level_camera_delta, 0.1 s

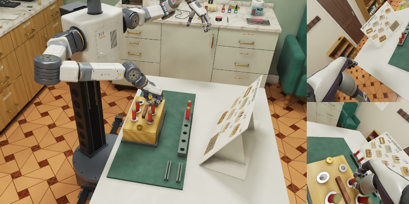R 11 800 1108, 0 100 0, 94 0 33, 12, tips 15 33 125, 23 59 125, 6 61 126, -10 43 56, -22 41 51. L 254 617 1590, 0 100 0, -78 0 62, 96, tips 15 12 123, 21 -106 124, 4 -106 125, -13 -107 122, -28 -104 102. Base. Camera 1810, 1 58 81, 100 -2 0

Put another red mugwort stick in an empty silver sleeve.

R500492500500500500506t500496500i500505500m500504500r499499500l501499501 L500500500 B500500500
